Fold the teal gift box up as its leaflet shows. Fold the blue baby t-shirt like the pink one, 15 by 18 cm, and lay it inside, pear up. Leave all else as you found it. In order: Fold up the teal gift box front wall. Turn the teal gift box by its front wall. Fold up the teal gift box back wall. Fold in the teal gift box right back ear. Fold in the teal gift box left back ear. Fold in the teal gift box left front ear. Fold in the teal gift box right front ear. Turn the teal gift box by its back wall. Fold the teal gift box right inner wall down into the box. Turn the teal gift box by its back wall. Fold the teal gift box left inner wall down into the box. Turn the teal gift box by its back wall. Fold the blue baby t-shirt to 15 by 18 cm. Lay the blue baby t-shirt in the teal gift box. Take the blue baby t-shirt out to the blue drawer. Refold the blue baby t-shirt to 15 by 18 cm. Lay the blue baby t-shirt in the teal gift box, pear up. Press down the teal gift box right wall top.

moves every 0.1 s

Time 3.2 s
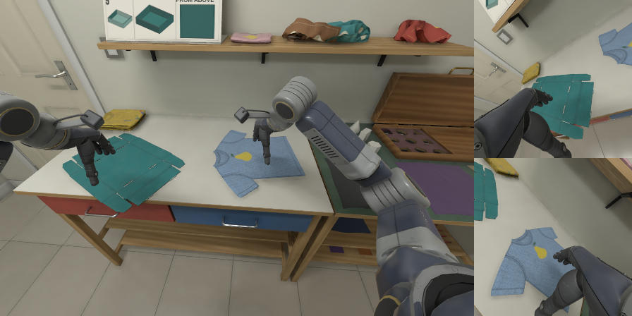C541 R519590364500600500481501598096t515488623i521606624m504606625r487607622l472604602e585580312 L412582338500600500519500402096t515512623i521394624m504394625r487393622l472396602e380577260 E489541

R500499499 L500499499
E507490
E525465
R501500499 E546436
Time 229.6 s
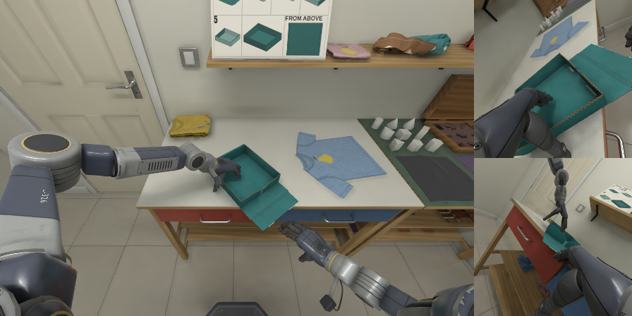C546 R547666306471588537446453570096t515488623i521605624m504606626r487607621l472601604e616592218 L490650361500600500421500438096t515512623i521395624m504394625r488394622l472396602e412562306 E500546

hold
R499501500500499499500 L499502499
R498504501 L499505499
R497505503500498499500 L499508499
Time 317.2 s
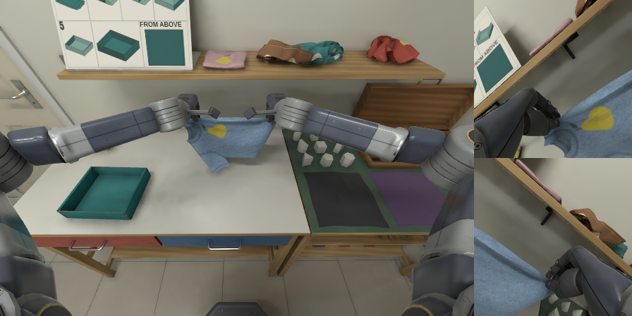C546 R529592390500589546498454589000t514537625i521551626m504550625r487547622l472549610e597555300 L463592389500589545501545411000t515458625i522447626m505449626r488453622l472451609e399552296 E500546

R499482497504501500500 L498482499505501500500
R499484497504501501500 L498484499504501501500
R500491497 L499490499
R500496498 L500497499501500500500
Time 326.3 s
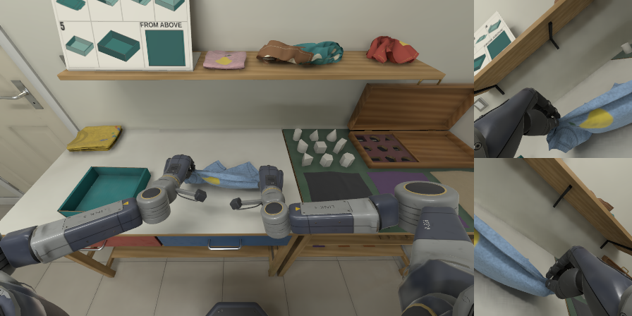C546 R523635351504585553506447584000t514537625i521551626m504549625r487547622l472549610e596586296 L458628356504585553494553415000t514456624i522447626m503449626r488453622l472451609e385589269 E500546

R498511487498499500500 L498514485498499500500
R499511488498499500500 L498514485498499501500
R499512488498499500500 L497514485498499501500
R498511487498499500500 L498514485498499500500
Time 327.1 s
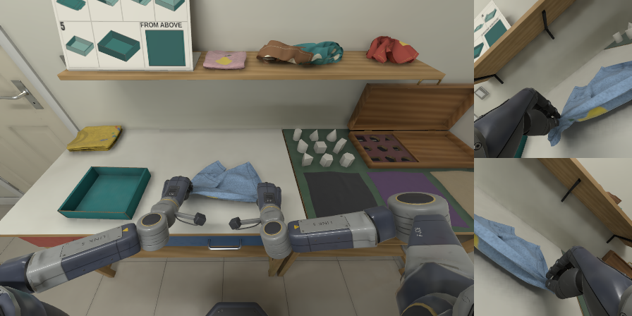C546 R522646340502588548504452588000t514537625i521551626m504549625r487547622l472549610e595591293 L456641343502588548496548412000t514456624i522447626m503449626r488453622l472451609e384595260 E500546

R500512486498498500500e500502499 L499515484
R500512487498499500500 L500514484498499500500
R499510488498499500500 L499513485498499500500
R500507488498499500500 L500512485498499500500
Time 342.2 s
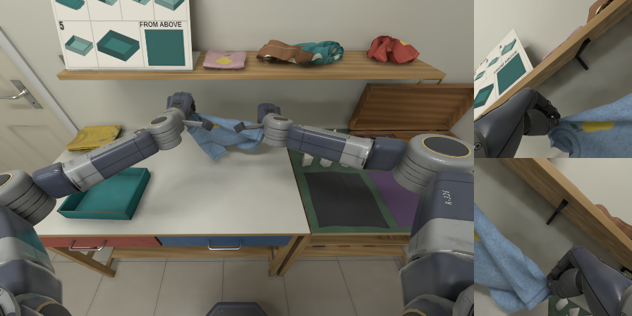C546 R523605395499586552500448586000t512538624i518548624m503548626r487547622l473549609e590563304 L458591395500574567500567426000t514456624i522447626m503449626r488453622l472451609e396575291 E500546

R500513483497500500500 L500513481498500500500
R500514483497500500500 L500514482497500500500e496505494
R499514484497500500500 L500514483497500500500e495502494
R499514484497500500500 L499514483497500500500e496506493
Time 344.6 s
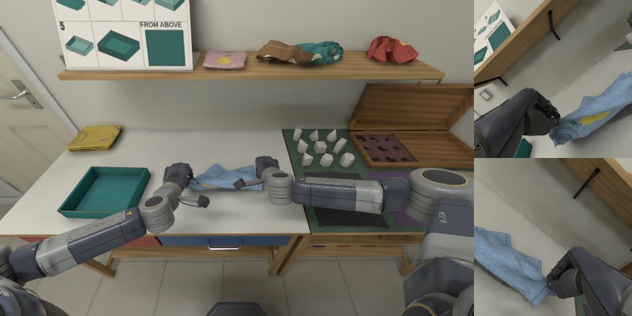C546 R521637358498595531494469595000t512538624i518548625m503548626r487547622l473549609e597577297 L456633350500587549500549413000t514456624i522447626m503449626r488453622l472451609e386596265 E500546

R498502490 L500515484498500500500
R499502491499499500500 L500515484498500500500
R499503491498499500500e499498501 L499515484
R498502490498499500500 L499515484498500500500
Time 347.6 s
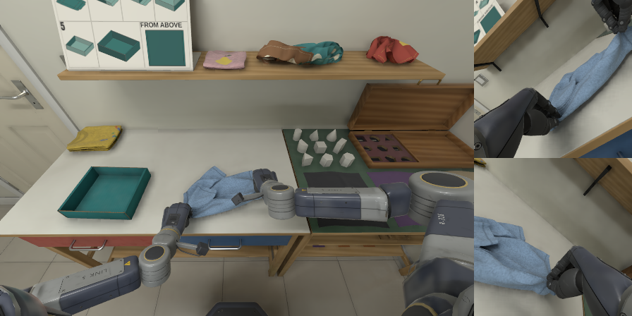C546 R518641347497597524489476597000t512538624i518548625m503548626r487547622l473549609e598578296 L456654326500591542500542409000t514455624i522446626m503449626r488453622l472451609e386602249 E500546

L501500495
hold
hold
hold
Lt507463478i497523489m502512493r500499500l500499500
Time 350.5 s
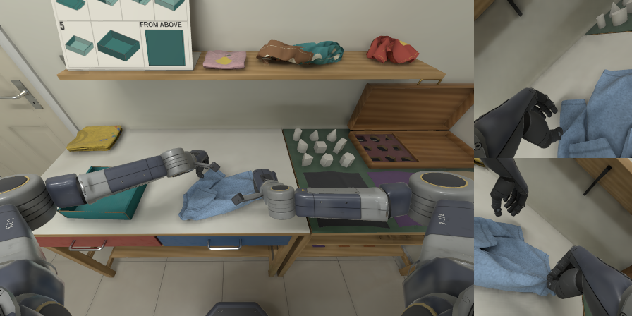C546 R518641346497597523489476597000t512538624i518548625m503548626r487547622l473549609e598578296 L467641369501599510484511402029t515475624i521431625m504431625r487431621l473429609e397576292 E500546

L513508527497502501500
L513511524498501500500
L512513522498500500500e524503516
L512515520e525504515
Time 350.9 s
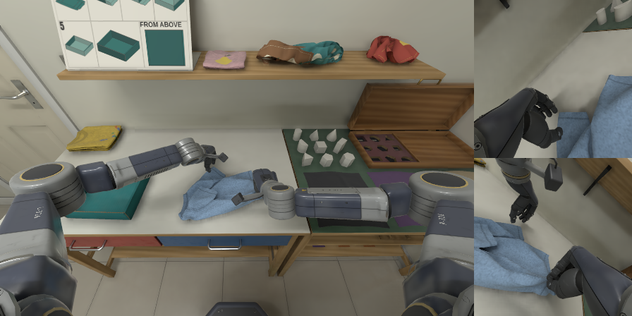C546 R518641346497597524489476597000t512538624i518548625m503548626r487547622l473549609e598578296 L473647380501600506483506402029t515475624i521431625m504431625r487431621l473429609e407577301 E500546

L512515518499500500500
L510512513
L505505506
hold
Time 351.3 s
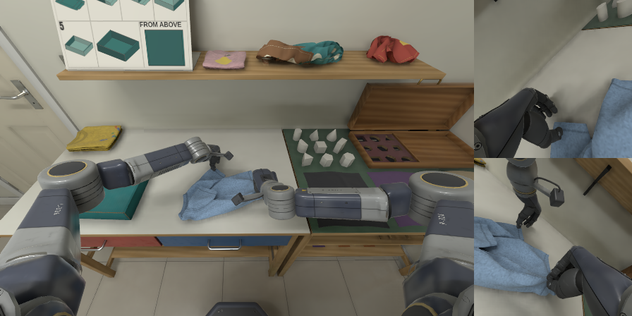C546 R518641346497597523489476597000t512538624i518548625m503548626r487547622l473549609e598578296 L476651385501600505483505402029t515475624i521431625m504431625r487431621l473429609e415579304 E500546

hold
hold
hold
L496505495
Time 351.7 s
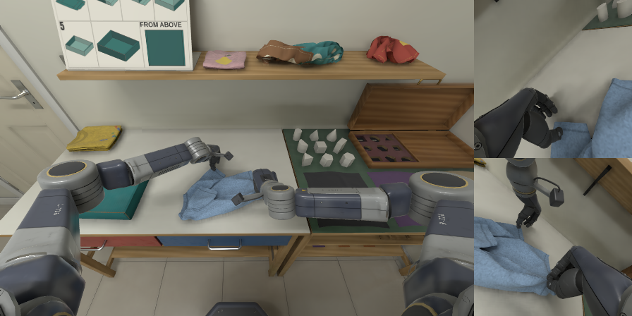C546 R518641346497597524489476597000t512538624i518548625m503548626r487547622l473549609e598578296 L476651385501600505482506402029t515475624i521431625m504431625r487431621l473429609e415579304 E500546

L492510490
L492511490
L496509494
L498507497
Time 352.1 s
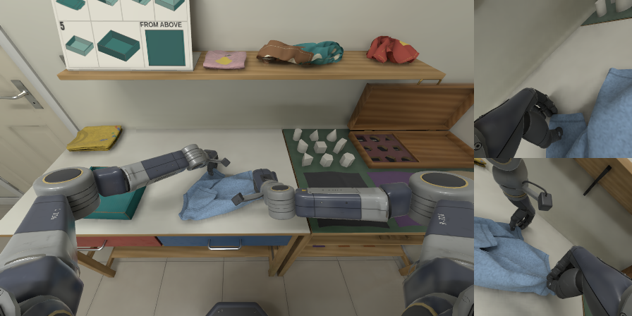C546 R518641346497597524489476597000t512538624i518548625m503548626r487547622l473549609e598578296 L473656382501600505482506402029t515475624i521431625m504431625r487431621l473429609e412582302 E500546

L500505499
L500503499
hold
hold
Lt501497500i500505500m500504500r500504500l500504500
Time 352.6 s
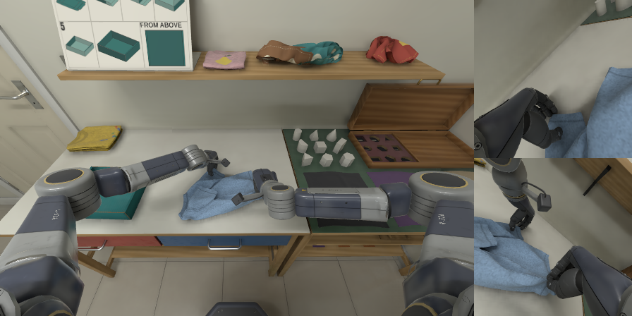C546 R518641346497597524489476597000t512538624i518548625m503548626r487547622l473549609e598578296 L473656382501600505483505402028t514475624i521431625m504431625r487431621l473429609e412583302 E500546

Lt501496500m500505500
Li500506500m500505500r500505500l500505500
Lt500496500i500506500m500505500r500505500l500505500
Lt500496500i500506500m500505500r500505500l500505500
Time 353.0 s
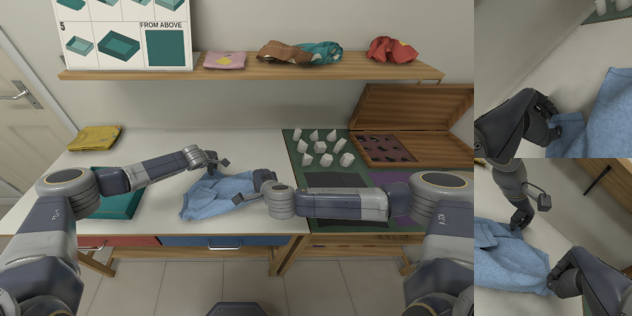C546 R518641346497597524489476597000t512538624i518548625m503548626r487547622l473549609e598578296 L473656382501600505483505402019t515472624i521438626m504437625r487437621l473434609e412582302 E500546

Lt500496500i500506500m500505500r500505500l500505500
Lt500496500i500506500m500505500r500505500l500505500
Lt500496500i500506500m500505500r500505500l500505500
Lt500496500i500506499m500505500r500505500l500505500
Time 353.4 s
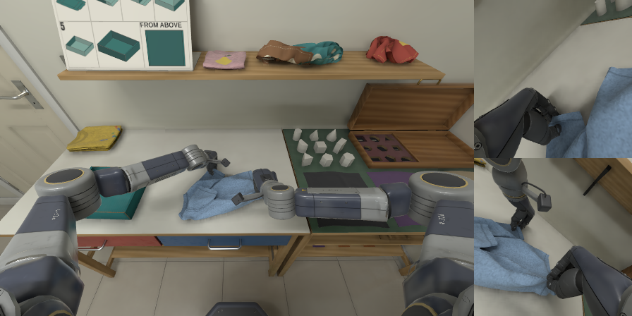C546 R518641346497597524489476597000t512538624i518548625m503548626r487547622l473549609e598578296 L473656382501600505483505402009t514468624i521445626m504443625r487443621l473441609e412583302 E500546

Lt501495500i500507499m500505500r500505500l500505500
Lt501495500i500506499m500505500r500505500l500506500
Lt501495500m500506500r501505500l500506500
Lt500494500m500506500r501505500l500505500
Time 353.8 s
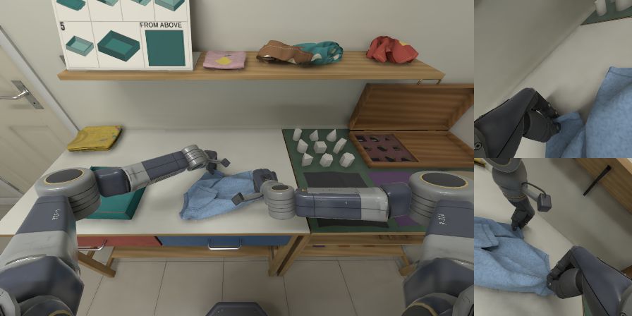C546 R518641346497597524489476597000t512538624i518548625m503548626r487547622l473549609e598578297 L473656382501600505483505402000t515465625i521451625m504449626r487450622l473448610e412583302 E500546

Lt501494498i499503499m500502499
Lt502485495i499508496m501504497r500502500
Lt503477491i498513494m501506496
Lt503476491i498513494
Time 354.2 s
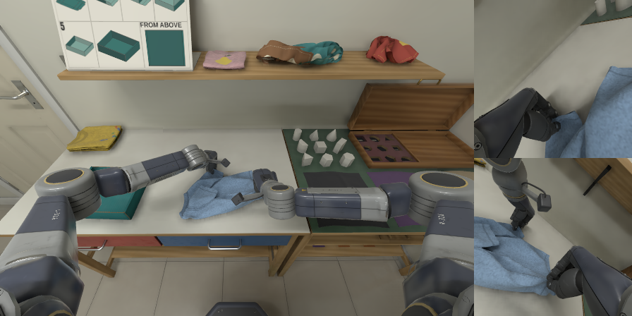C546 R518641346497597524489476597000t512538624i518548625m503548626r487547622l473549609e598578296 L473656382501600505483505402000t514463624i520451625m504451625r488453622l473451610e412583302 E500546

hold
hold
Li496511495m501507497
hold
Li494509496
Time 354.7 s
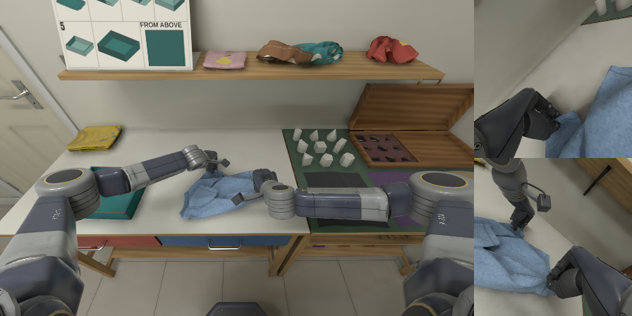C546 R518641346497597524489476597000t512538624i518548625m503548626r487547622l473549609e598578296 L473656382501600505483506402000t515461624i525455624m505451626r488453622l473451610e412583302 E500546

L500499500
L499495501i496510495
L496493505i500512495
L493492509e503492505
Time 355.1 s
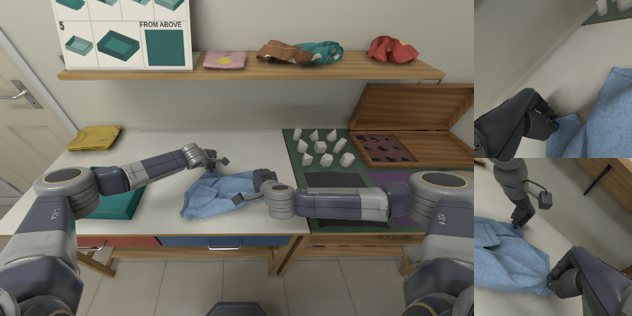C546 R518641346497597523489476597000t512538624i518548625m503548626r487547622l473549609e598578296 L472655383501600505483505402000t512461624i518452625m504450626r488453622l473451610e412582302 E500546

L492493512
L492495512
L495498507
hold
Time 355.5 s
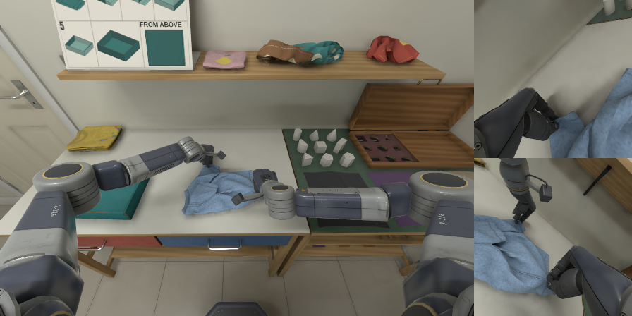C546 R518641346497597524489476597000t512538624i518548625m503548626r487547622l473549609e598578296 L469653388501600505483505402000t512461624i518452625m504450626r488453622l473451610e413579303 E500546

hold
hold
hold
L497499503
L494499506t507471487i501516493m500510495
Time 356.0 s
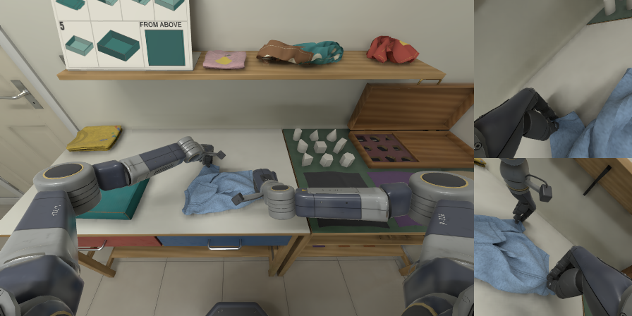C546 R518641346497597524489476597000t512538624i518548625m503548626r487547622l473549609e598578296 L469653389501600505483505402000t512461624i518452625m504450626r488453622l473451610e413580303 E500546

L493499507t507470486i501517492m500511494
L493499507
L495500504t506470486
Lt506470485
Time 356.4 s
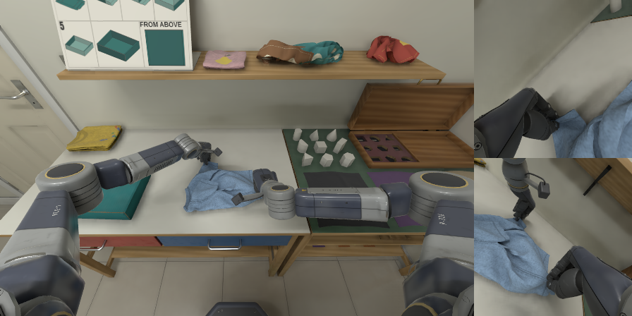C546 R518641346497597524489476597000t512538624i518548625m503548626r487547622l473549609e598578296 L466653392501600505483505402000t513460624i521453624m502451626r488453622l473451610e414580304 E500546

hold
hold
R504500500t505520493i502489496m502494497
R508501502t504516495i502491497m501495498 L500499499
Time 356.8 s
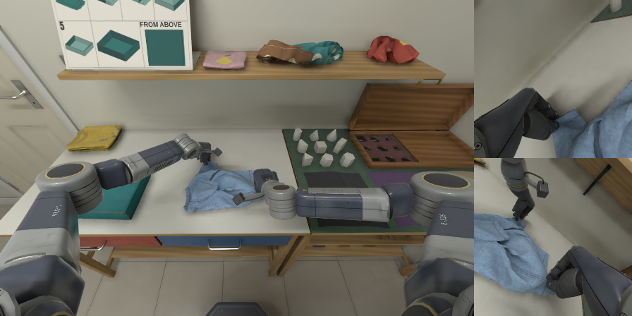C546 R519641347497597524489476597000t513538625i519547624m504549626r487547622l473549609e599578296 L466653392501600505483505402000t513460624i521453625m502451626r488453622l473451610e414580304 E500546

R510501503t504512496i502493498m501496498
R510501503t503510497i501495498
R510501502t502508497i500495498m501497498
R509501502t502508498i500496499
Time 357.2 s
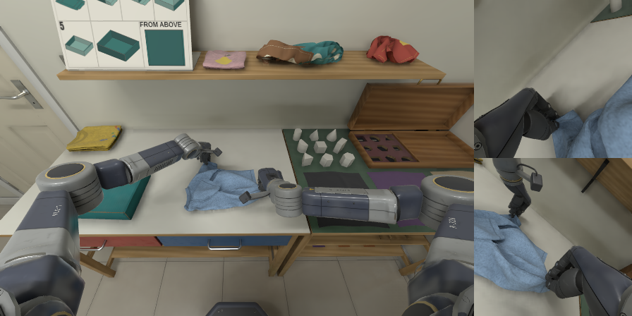C546 R523642348497597523489476597000t514537625i521547624m504548626r487547622l473549609e602577293 L466653392501600505483505402000t513460624i521453625m502451626r488453622l473451610e414580304 E500546

R509501503t502507498e504496497
R509501503i500497499e504496497
R509501502t501506498i499497499e505497496
R508501502m500498499e505498496
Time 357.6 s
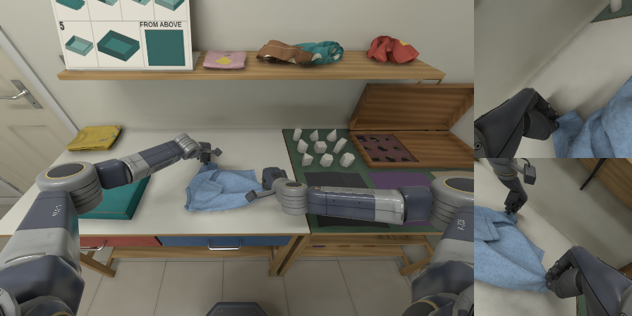C546 R527643350497597523489476597000t514537625i522548625m504548626r487547622l473549609e604576291 L466653392501600505483505402000t513460624i521453625m502451626r488453622l473451610e414580304 E500546

R505500501t501505499e502499498
Re500499500
hold
hold
hold
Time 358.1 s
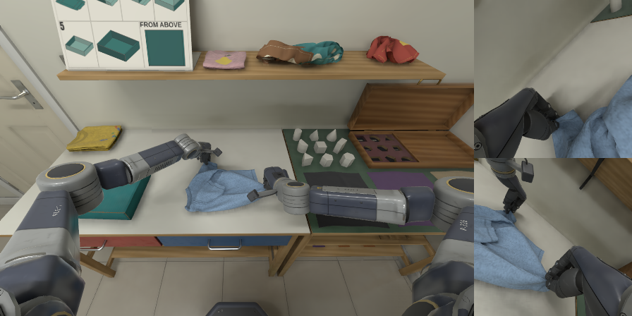C546 R528643350497597523489476597000t514538625i521548625m504548626r487547622l473549609e605576290 L466653392501600505483505402000t513460624i521453625m502451626r488453622l473451610e414580304 E500546

hold
R499499494
R499498488
R499498485
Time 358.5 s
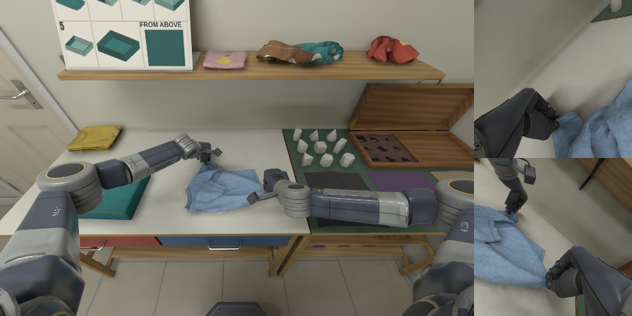C546 R528642347497597524490476597000t514538625i521548625m504548626r487547622l473549609e606576290 L466653392501600505483505402000t513460624i521453625m502451626r488453622l473451610e414580304 E500546

R498498486
R498498486e500501499
R498499486e501501499
R498499487e501502499
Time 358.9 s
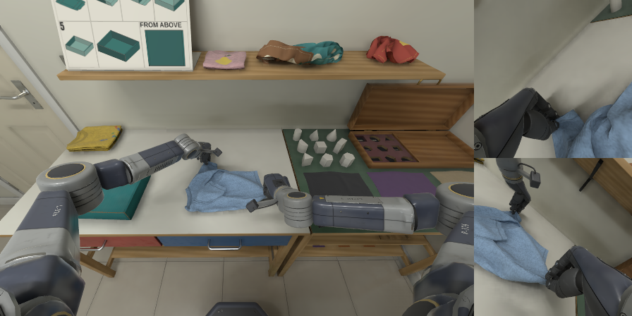C546 R527642341497597524489476597000t514538625i521548625m504548626r487547622l473549609e606577289 L466653392501600505483505402000t513460624i521453625m502451626r488453622l473451610e414580304 E500546

R498498486e499503499
R497499486e499503500
R495500486e497505501
R493499486e496506502
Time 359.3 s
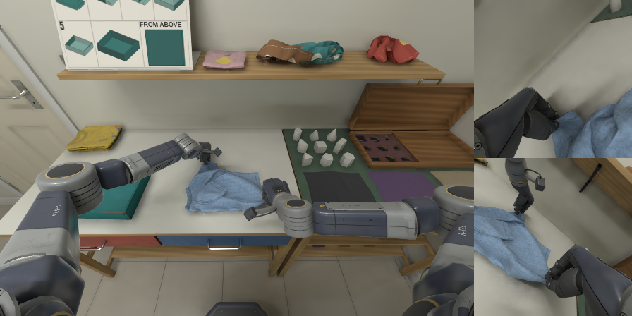C546 R525642336497597524489476597000t514538625i521548625m504548626r487547622l473549609e606579288 L466653392501600505483505402000t513460624i521453625m502451626r488453622l473451610e414580304 E500546

R493499486e495506502
R494500487e496505502
R494500487e495505503
R493500486e495506503
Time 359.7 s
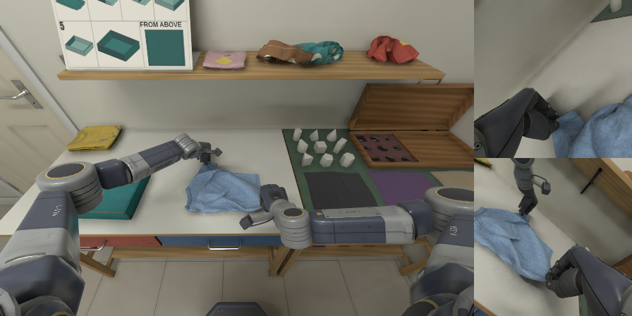C546 R523642330497597524489476597000t514538625i521548625m504548626r487547622l473549609e604581289 L466653392501600505482505402000t513460624i521453625m502451626r488453622l473451610e414580304 E500546

R494499487e495506502
R497499492e497502502
hold
hold
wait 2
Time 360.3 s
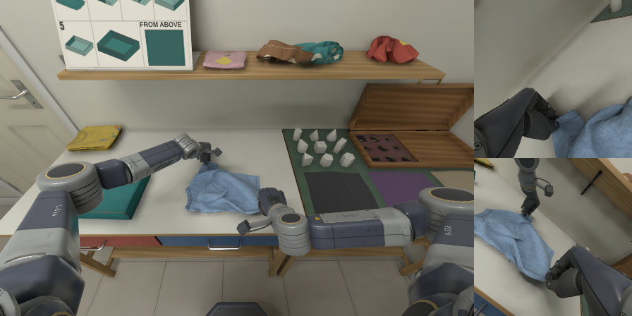C546 R522642327497597523489476597000t514538625i521548625m504548626r487547622l473549609e603583290 L466653392501600505483505402000t513460624i521453625m502451626r488453622l473451610e414580304 E500546

hold
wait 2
R497500493500502500500t502507498m500497499
R494501488499503500500t502513496i499493497m500495498
R493501486498503500500t503520492i498489495m500493497
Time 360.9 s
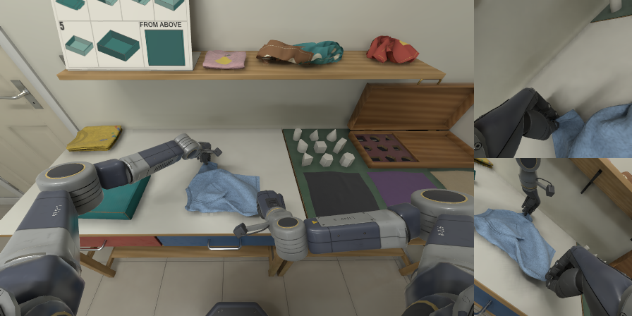C546 R520642324498597522492477597000t514538625i522548625m504548626r487547622l473549609e601585291 L466653392501600505483505402000t513460624i521453625m502451626r488453622l473451610e414580304 E500546

R494500486497504500500t504523490i498487494m501493496
R494500486497504500500
R493501486498503500500t504522491
R493501486498503499500
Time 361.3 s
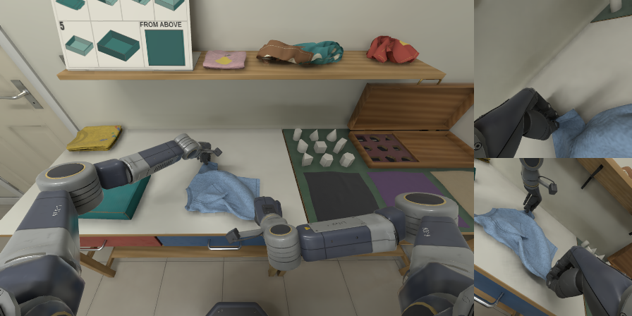C546 R517642318499598519497481598000t514540624i519549625m504548626r487547622l473549609e597590292 L466653392501600505483505402000t513460624i521453625m502451626r488453622l473451610e414580304 E500546

R494501487498503499500e488508505
R497500492499502500500e493502504
Re498500501
R500500499
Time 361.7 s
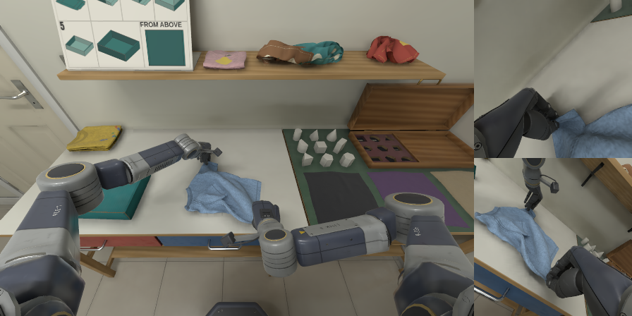C546 R516643316500598517500483598000t514540624i519550625m504548626r487547622l473549609e593592293 L466653392501600505483505402000t513460624i521453625m502451626r488453622l473451610e414580304 E500546

hold
hold
R500499499
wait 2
R504499504
R507498508499500500500
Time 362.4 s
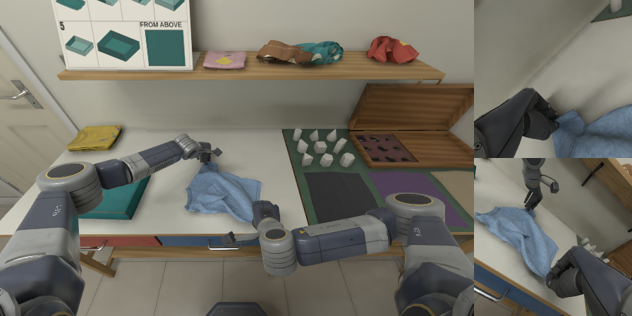C546 R516643316500599517500483598000t514540624i519550625m504548626r487547622l473549609e594592293 L466653392501600505483505402000t513460624i521453625m502451626r488453622l473451610e414580304 E500546

R509497511
R509498512499500500500
R508499512499500500500
R508499513499500500500
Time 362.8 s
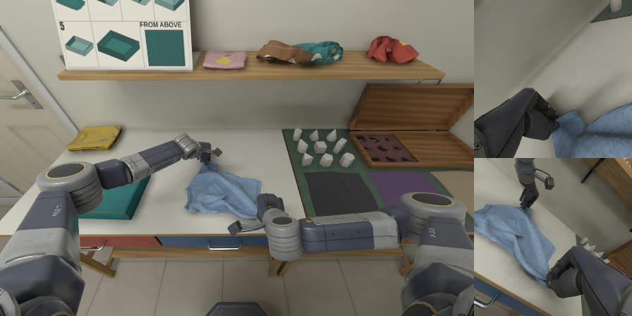C546 R520642322500599515500485599000t514540624i519550625m504548626r487547622l473549609e599589291 L466653392501600505483505402000t513460624i521453625m502451626r488453622l473451610e414580304 E500546

R508500514499500500500e508490498
R508501515499500500500
R507502515498500500500
R507502515
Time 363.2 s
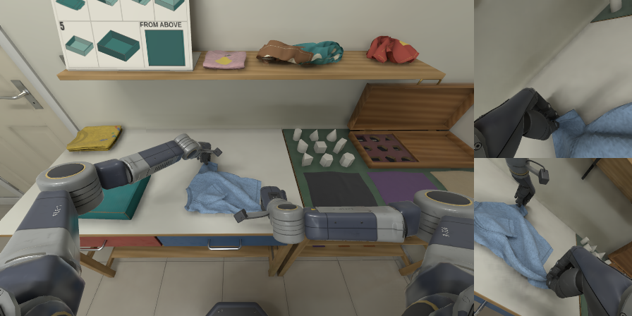C546 R524643329500599513500487599000t514540624i519550625m504548626r487547622l473549609e602585290 L466653392501600505483505402000t513460624i521453625m502451626r488453622l473451610e414580304 E500546

R506504515498500500500
R506506514498500500500
R505507514498500500500e501496501
R505508514498500500500e500496502
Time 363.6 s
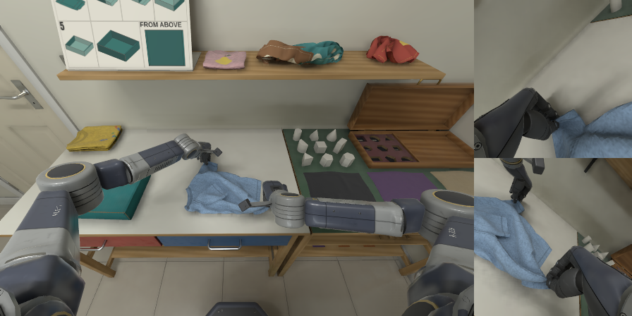C546 R526645335500600510500490600000t514540624i519550625m504548626r487547622l473549609e603584289 L466653392501600505483505402000t513460624i521453625m502451626r488453622l473451610e414580304 E500546

R504509513498500500500e499498502
R504509512498500500500
R503509510498500500500
R503510509498500500500
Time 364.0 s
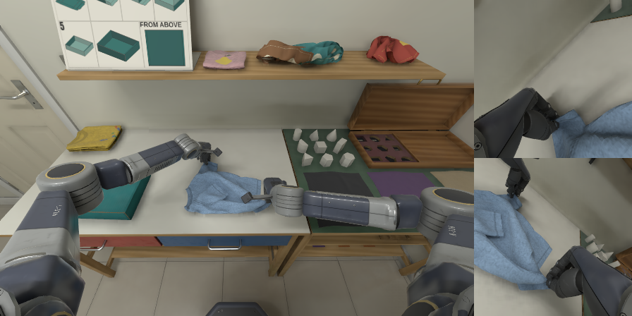C546 R528650341500600506500494600000t514540624i519550625m504548626r487547622l473549609e603583290 L466653392501600505483505402000t513460624i521453625m502451626r488453622l473451610e414580304 E500546

R502510508498500500500
R502509507498500500500
R501505504
hold
